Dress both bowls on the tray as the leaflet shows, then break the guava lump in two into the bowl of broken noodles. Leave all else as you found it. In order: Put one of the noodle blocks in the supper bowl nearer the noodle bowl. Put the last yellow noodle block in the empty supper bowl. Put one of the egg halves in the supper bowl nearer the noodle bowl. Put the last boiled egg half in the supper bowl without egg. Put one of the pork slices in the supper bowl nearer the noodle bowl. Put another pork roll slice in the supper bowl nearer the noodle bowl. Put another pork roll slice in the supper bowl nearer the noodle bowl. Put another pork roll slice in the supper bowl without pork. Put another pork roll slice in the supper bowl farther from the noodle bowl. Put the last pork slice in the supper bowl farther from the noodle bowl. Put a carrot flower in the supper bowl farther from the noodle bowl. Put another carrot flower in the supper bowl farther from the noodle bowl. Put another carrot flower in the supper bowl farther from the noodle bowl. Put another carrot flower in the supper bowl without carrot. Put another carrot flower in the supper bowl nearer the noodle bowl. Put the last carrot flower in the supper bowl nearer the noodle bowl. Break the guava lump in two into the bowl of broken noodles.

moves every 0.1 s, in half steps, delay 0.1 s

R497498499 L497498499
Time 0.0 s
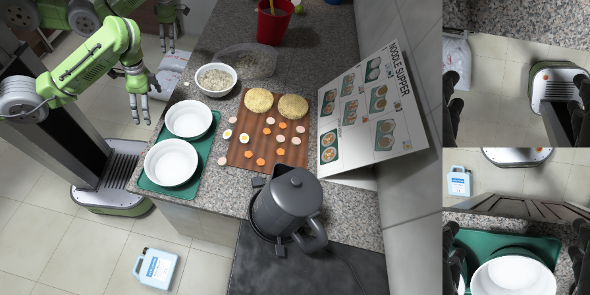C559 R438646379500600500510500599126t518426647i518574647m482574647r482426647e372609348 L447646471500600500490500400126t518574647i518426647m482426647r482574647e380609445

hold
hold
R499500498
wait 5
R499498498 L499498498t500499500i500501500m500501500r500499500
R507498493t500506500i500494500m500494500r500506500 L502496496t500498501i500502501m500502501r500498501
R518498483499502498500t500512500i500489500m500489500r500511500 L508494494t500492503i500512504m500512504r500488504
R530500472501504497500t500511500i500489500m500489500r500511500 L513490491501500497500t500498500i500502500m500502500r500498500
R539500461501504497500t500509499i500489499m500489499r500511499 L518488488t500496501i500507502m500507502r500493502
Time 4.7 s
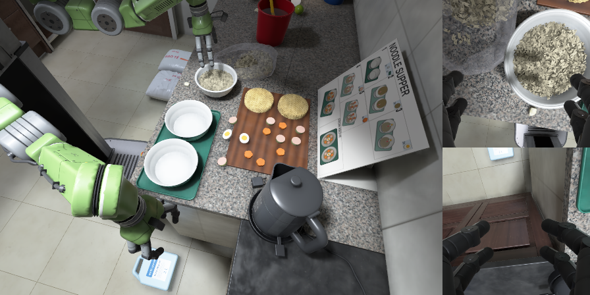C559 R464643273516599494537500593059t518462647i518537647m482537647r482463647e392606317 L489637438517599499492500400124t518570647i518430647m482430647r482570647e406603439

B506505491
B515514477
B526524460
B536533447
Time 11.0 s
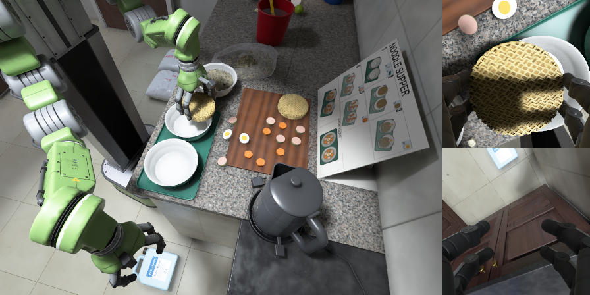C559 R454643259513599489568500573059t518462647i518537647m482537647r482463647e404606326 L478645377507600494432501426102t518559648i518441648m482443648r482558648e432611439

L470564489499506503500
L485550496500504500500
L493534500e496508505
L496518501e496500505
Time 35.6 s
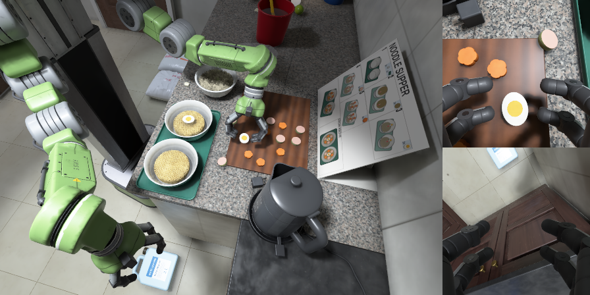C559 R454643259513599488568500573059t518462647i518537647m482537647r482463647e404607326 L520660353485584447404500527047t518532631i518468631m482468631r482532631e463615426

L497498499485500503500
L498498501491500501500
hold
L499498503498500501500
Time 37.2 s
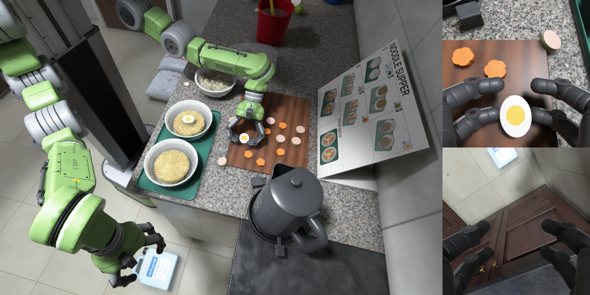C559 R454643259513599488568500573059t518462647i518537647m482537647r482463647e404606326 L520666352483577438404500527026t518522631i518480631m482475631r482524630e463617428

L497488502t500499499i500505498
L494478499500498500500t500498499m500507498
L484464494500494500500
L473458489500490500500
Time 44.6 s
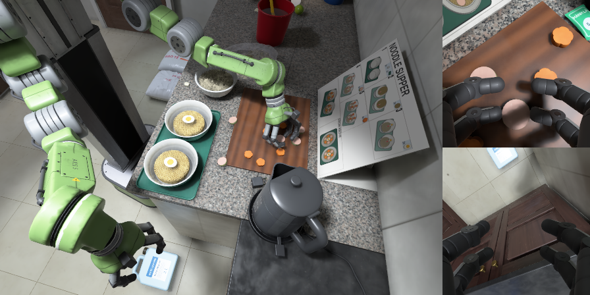C559 R454643259513599488568500573059t518462647i518537647m482537647r482463647e404606326 L557667354533582453418500443025t518521631i518480631m482477631r482523631e470612423

Lt500497497i500509495m500510496r500490496
L497500502t500497498i500507496
L495490503i500504498
L492478503i500501500
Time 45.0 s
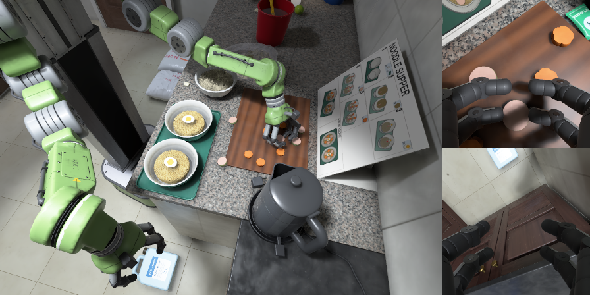C559 R454643259513599488568500573059t518462647i518537647m482537647r482463647e404606326 L557667354532582453418500443014t518519628i518488626m482479629r482521629e470612423

L483460504t500501502i500492504m500501501r500499501
L470452509501498502500
L447448515504496502500m500500502r500499502
Re502498499 L426450519504492502500m500501501e446514517
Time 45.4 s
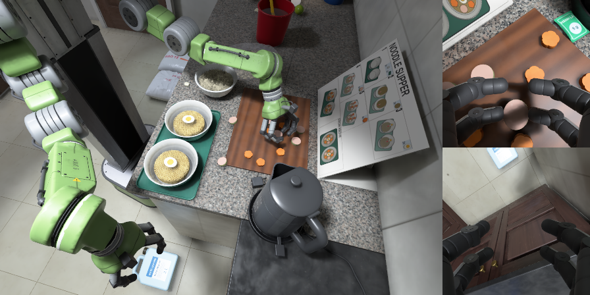C559 R454643259513599488568500573059t518462647i518537647m482537647r482463647e404606326 L553659355533582453418500442021t518519630i518482630m482479631r482521631e467612424

L408458524505490504500t500500501r500498500e432518525
L396470525506490505500e429518527
L393482527506492505500m500503499r500497499
L390494527505492507500
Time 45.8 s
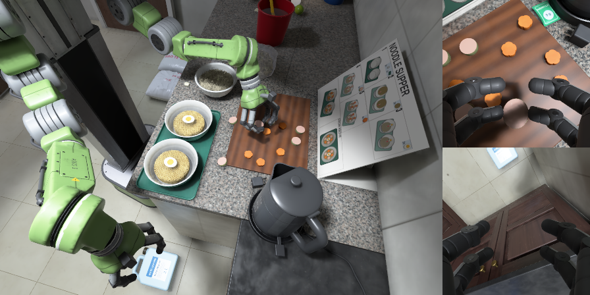C559 R454643259513599489568500573059t518462647i518537647m482537647r482463647e404605326 L533651360534584458422501437023t518520631i518481630m482479632r482521632e453615429

L390498527505490507500
L390500527506490505500m500503498r500497498
L390500527506490505500
L389502530505490507500m500504498r500496498
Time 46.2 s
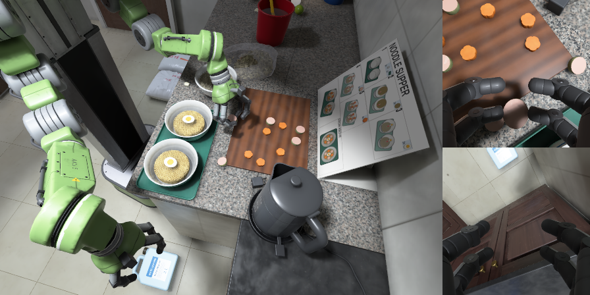C559 R454643259513599489568500573059t518462647i518537647m482537647r482463647e404605326 L511651366535587464427501432023t518520631i518481630m482479631r482521631e436617438

L389502530505490507500
L388502528506492508500m500504498e452500550
Re502500499 L390504527506492508500r500496498e462508550
L393506527505490507500
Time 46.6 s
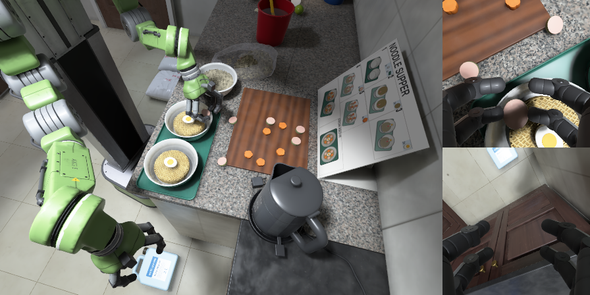C559 R454643259513599489568500573059t518462647i518537647m482537647r482463647e404605326 L488651371533589469432500427023t518520631i518481630m482479631r482521631e424617449

L402510526503492505500m500504498
L415518522
L447530515
L477538506501500502500
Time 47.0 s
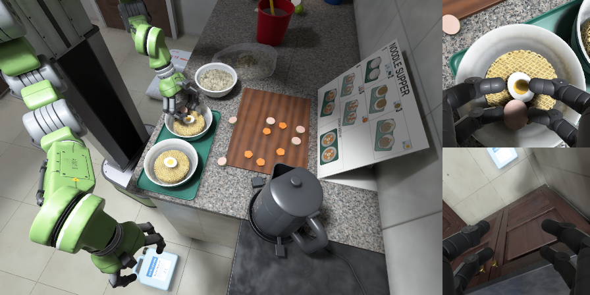C559 R454643259513599489568500573059t518462647i518537647m482537647r482463647e404605326 L469654376533590472435500424023t518520631i518481630m482480630r482520631e418617461

L494532502
L498520501
hold
hold
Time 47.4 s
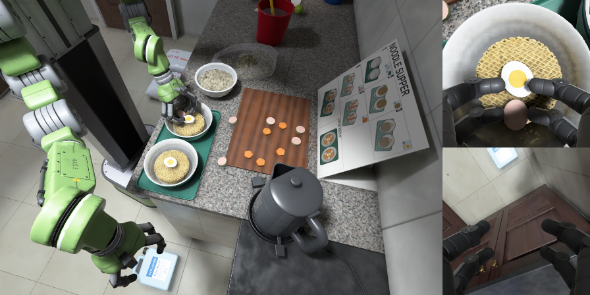C559 R454643259513599488568500573059t518462647i518537647m482537647r482463647e404605326 L468660376532590472435500424023t518520631i518481630m482480630r482520631e418618464

Lm500504499
hold
Lt500503500i500496501m500501499r500499499
Lt500509500i500491501m500494499r500505499
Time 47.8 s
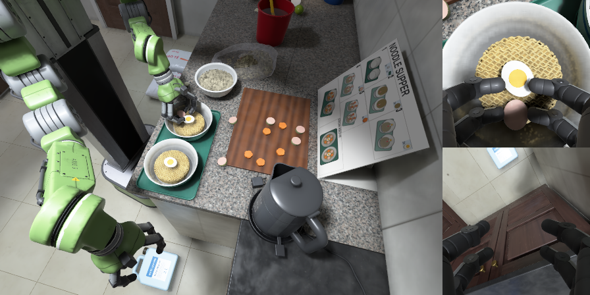C559 R454643259513599488568500573059t518462647i518537647m482537647r482463647e404605326 L468660376532590472435500424023t518520631i518481630m482480630r482520631e418618464

L498498501t500510500i500490500m500491499r500508499e502506496
Re502500499 L498494501m500491500r500509499e502510496
L499490503r500506501
L504482502
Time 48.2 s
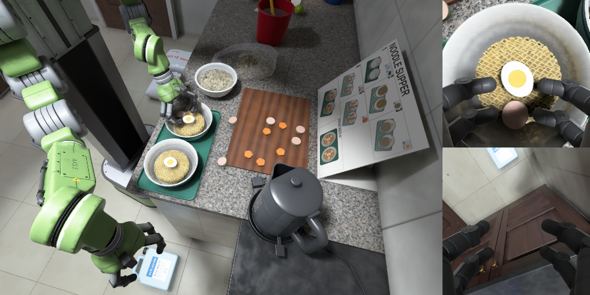C559 R454643259513599488568500573059t518462647i518537647m482537647r482463647e404606326 L468659376533590472435500424042t518529631i518471630m482472630r482528630e418619463

L514474500m500499501
L540472499
L567476495499502498500
L591482491498506497500
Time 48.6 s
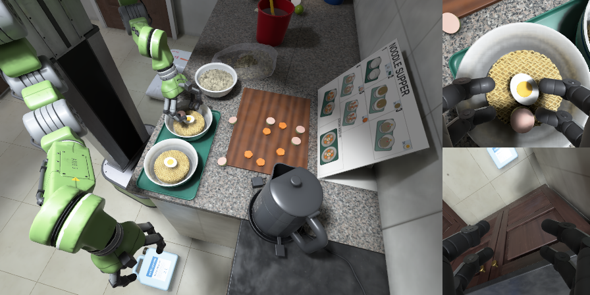C559 R454643259513599488568500573059t518462647i518537647m482537647r482463647e404605326 L473655376532590472435500424044t518530631i518470630m482470631r482530631e418618460

L609484489497508495500
L617490490497508495500
L617494490497508495500
L614496490494508495500
